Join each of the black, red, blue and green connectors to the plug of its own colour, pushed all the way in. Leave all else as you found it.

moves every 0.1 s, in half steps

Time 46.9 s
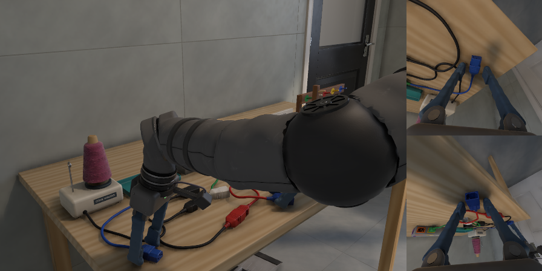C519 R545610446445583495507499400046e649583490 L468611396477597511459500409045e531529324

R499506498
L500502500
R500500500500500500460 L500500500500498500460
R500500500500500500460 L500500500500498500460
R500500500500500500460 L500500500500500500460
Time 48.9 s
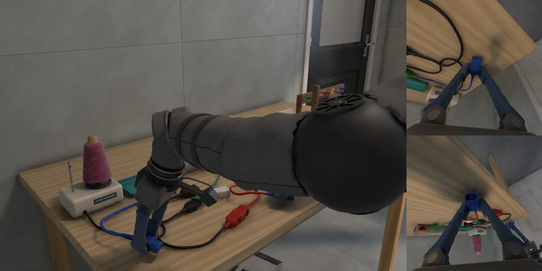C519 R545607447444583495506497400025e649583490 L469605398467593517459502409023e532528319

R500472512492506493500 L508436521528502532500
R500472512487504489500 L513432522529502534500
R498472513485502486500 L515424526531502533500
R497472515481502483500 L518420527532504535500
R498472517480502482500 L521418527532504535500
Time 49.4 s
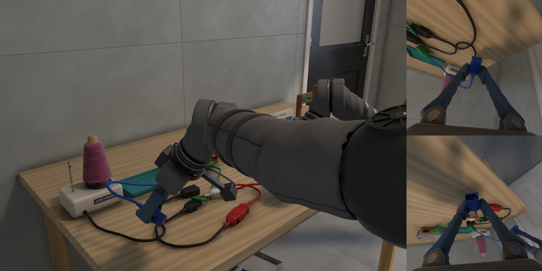C519 R545602450452587487502486401025e645581491 L471590403447577536456511411023e538526305

R498472520479502480500 L524416530532504535500
R499474522478502478500 L525412532532504532500
R497474523478502478500 L530412531532504532500
R496474525475502477500 L534412534534504531500
R496474528474502476500 L538412533534506534500e528518472
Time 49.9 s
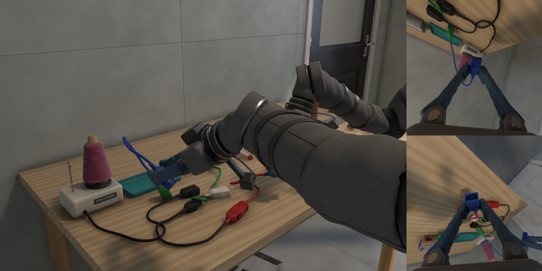C519 R545596454464590475498472404025e638576497 L477573409434555551451520415023e544529296

R494476529473502474500 L543414535530508536500e526520478
R492476530472502475500 L547418533525510539500e524522481
R490478531472502475500 L551422535520512539500
R490480534471504473500 L553426536517514541500
R487482533471504473500e467464526 L559434537515516542500
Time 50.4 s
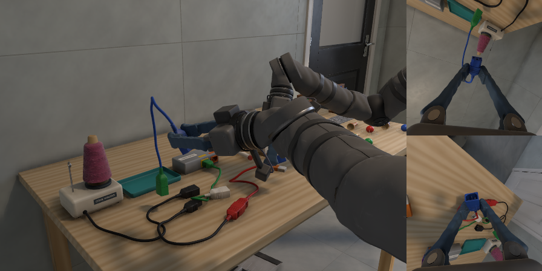C519 R543591461482587455488452413025e631568505 L488554417427523565438518424023e549533293

R487484533471502473500e466464522 L563440537512514544500
R486486531471502473500e464464518 L568448537509514543500
R484486532471504473500e463462517 L570454538507514544500
R482488529470504471500 L575464542505514544500
R481490527468504472500 L576476544503512545500
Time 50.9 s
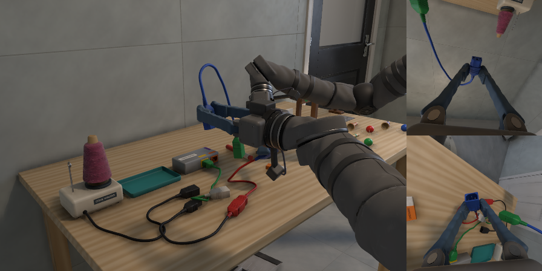C519 R540589467496578438476439425025e623560509 L501545424431499572428503431023e553542294

R481492523468504472500 L580486546498512545500
R479492519471506473500 L584496548497512546500e511544531
R479490515471506473500 L587506554496512544500e507542535
R478490510473506474500 L587516558493512543500
R479490500473506474500 L586526564492512542500
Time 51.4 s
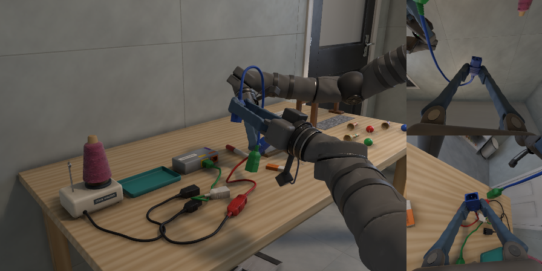C519 R535587471509559420459429443025e612552508 L521545436442478578426474438023e555552301

R480488493476506475500 L587532570490514543500
R481486483483508475500 L584540576489516541500e496536558
R481482476490508478500 L581544583487516542500e489530564
R487476466495510480500 L575546588488518539500e483524570
R490470459500510479500 L567544591489520537500e481518576
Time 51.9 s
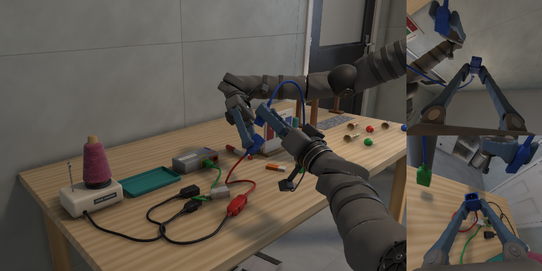C519 R532584468514549414445431453025e604546505 L536553451457469585431450447023e554560314

R497462455501510481500 L551542588491518528500e483516575
R503458457500508484500 L535538579493514520500e486514571
R506468471500506488500 L520526553e491510549
L510514529
R501494495499502498500
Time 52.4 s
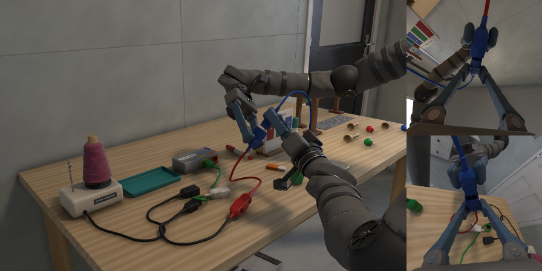C519 R532577460514548413435438455025e606546506 L544560466470468590435438456023e552563326

hold
hold
hold
hold
hold
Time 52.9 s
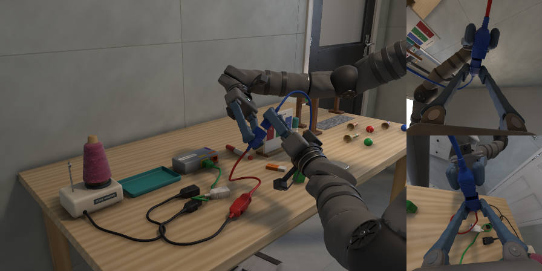C519 R532577460513548413435438456025e606547506 L544560466470468590435438456023e552563327

hold
hold
hold
hold
hold
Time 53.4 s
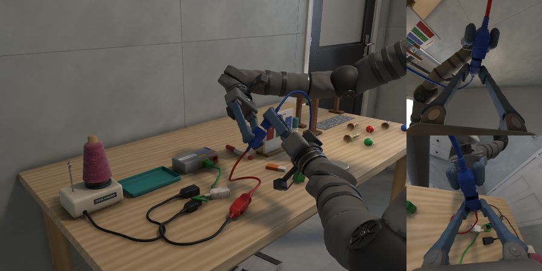C519 R532577460513548413435438456025e606547506 L544560466470468590435438456023e552563327

R502500499 L499502498501502502500
R503498501 L497504499502504503500
L496506498
R503496501 L496504498
R503496501 L495506499
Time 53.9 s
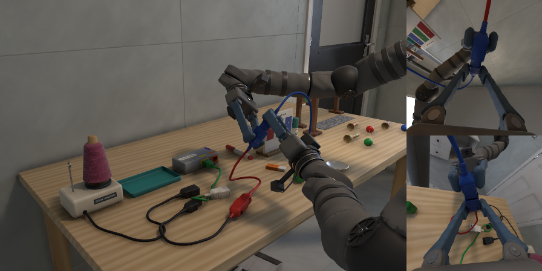C519 R532576460513548413435438456025e606547506 L544561466472467590435438456023e551562327

R503496501 L495506499
hold
hold
hold
R504496502 L496504498
R504494502 L492510498
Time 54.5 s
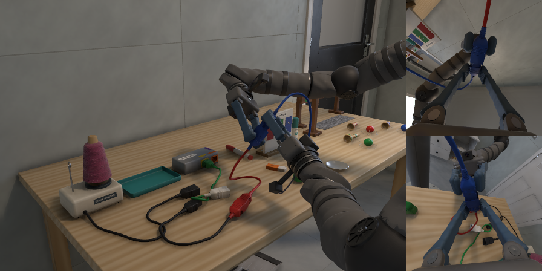C519 R533576460513548413435438456025e607547507 L543561466472466590435438456023e551562327

R506492503 L486516496
R506490503 L484518496
R508488502 L481520495
R509486504 L478522494
R508486502 L478524494
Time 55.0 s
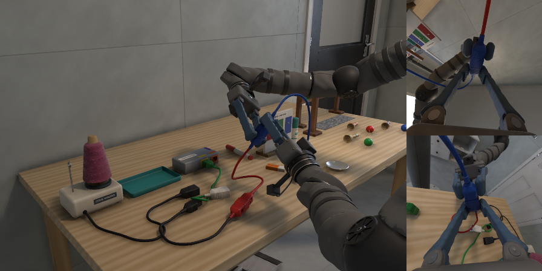C519 R534575460513548413435439456025e608547508 L542563466473465590435438456024e551562327

hold
hold
hold
hold
hold
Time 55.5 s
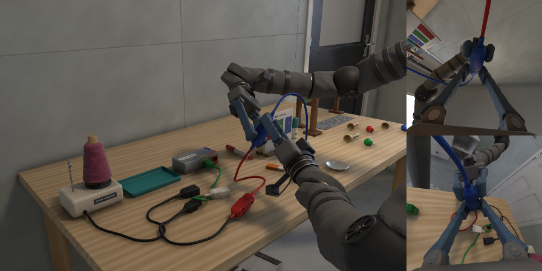C519 R534575460513548414435439456025e608547508 L542563466473465590435438456024e551562328

R502494503 L493510495497498499500
R500500500500500500519 L499502498500500500500
L501500497
L502498499
hold
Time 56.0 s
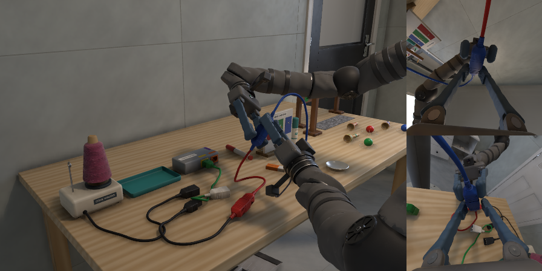C519 R534575460513549414435439456044e608547508 L542563466473465590435438456023e551562327

hold
hold
R499500503501502502500
R495492519508508507500 L500500500
R491484536515514510500 L500502500499500498500
R488480544515514510500 L498508501491498492500
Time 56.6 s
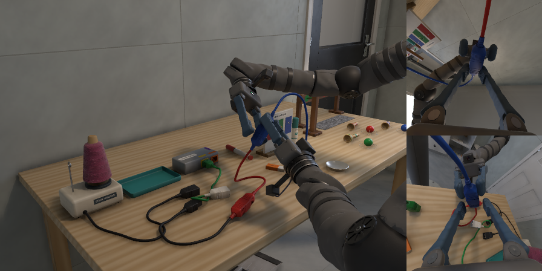C519 R533574463509552415435439455044e610547510 L542563466473465590435438456023e551562327

R487482542 L496514500481496483500
R481488543509502508500e491482505 L496520500473494477500
R474492550513496514500 L496526500471492473500
R465498560517492518500 L493528500470492471500e494488490
R457502569522492522500 L490530499471492470500e482480497
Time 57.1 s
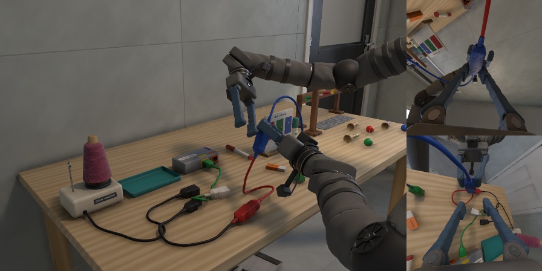C519 R528572475502561421441437450044e609543512 L540568466464489593426443464023e552562324

R449506576526490524500 L486530499470492469500
R444510579527490526500 L486532499471490466500
R442512580529488527500 L481534499470488464500
R441514578531486530500 L480534498470488464500
R443514573532484532500 L478534499470486464500
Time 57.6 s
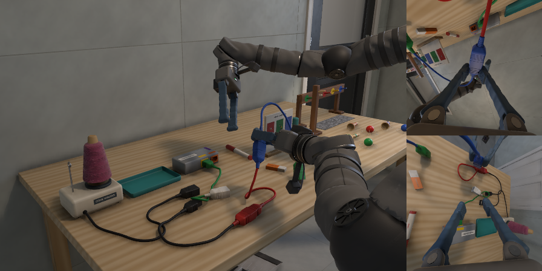C519 R516574491495575434458439433044e599532509 L536574466458517589416456468023e546556326

R443514565532482532500 L477536497470486464500e464462533
R446516562532482532500 L478538499469486463500
R449516555532480532500 L476538498469484463500
R453516550532480532500 L477540500469484463500
R456516544531478530500 L477542500470484464500
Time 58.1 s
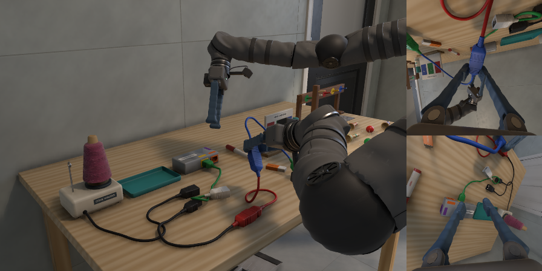C519 R505577503485586451483449416044e593524505 L531583465457547577410472467023e539549333

R459518540530478529500 L478546499472484463500
R460518535529476530500 L481550499472482463500e478470550
R464518530526474529500 L484554500470482464500
R469516527523474528500 L487556501470484464500
R475516521522474526500 L491560501468486465500
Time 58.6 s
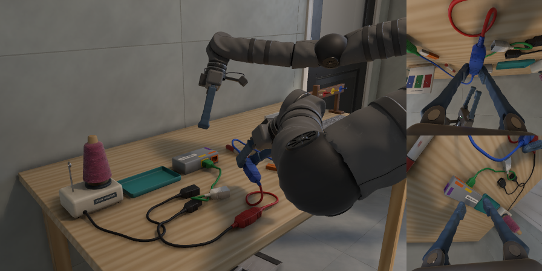C519 R498581510475590464509465407044e592524504 L527594466464572559409487460023e535544344

R481514518521476525500 L493562500468486465500
R486514513519476524500 L497564502468490468500
R491510508519474524500 L498562501467496471500
R495508503516474523500 L500554500472500475500
R497502502515474521500 L502546499475502477500
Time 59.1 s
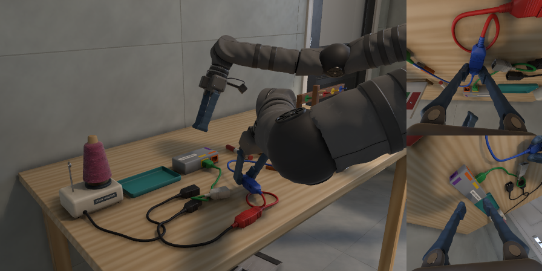C519 R496583512466589471531481407044e597531507 L526606466479590539410497457023e534540357

R498500501513476518500 L502538499481500483500
R498500501512478516500 L502530499486500487520
R498500501509478516500 L502520499
R500500500509478516500 L502508499
R499500498509480511500 L502488496
